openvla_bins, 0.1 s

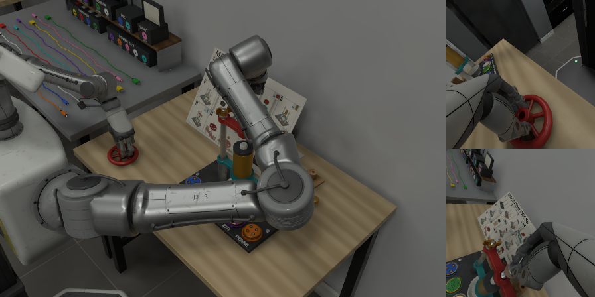R 62 -117 1242, -4 76 65, 22 -62 75, 6, tips 16 36 133, 24 58 134, 7 59 133, -12 47 60. L -346 5 1600, -2 74 67, -62 -53 57, 23, tips 15 -31 135, 26 -70 136, 6 -71 135, -11 -46 60. Base. Camera 1869, 2 -74 -67

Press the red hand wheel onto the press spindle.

128 130 130 128 128 128 0 128 129 128 128 128 128 128 128 128 128 128 128 128 128 128 128 128 128 19 128 128 128 128 128 128 128 128 128 128 128 128 128 128 128
